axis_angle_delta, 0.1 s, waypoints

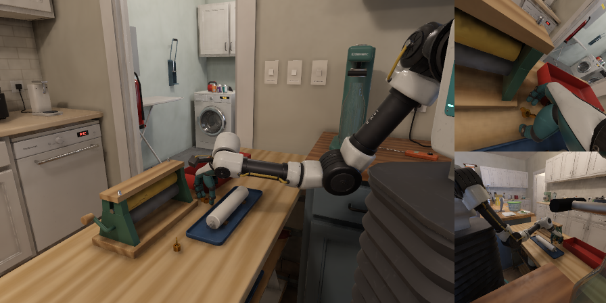R 515 -431 818, -1 0 -100, 59 -81 0, 49, tips 15 15 124, 24 79 125, 6 79 126, -10 42 63, -22 40 58. Base. Camera 425 432 1243, 2 -96 -29, -100 -2 0

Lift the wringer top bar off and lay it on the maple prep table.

position: 0.1 0.0 5.3; gripper: 7.4; thumb: 0.0 -1.3 0.0; index: 0.0 1.2 0.0; middle: 0.0 1.2 0.0; ring: 0.0 -0.1 0.2; little: 0.0 0.0 0.1
base: 0.0 0.0 0.0
